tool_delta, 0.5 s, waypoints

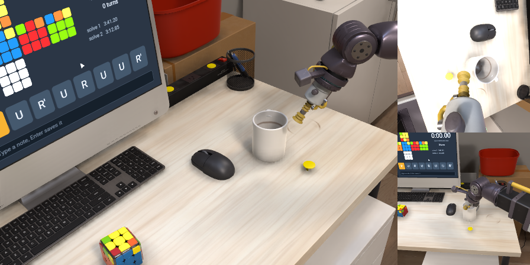R 180 562 805, -50 87 -5, -69 -36 63, 40. Camera 698, -3 59 81, 100 5 0

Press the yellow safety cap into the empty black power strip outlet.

R450447550509503570500
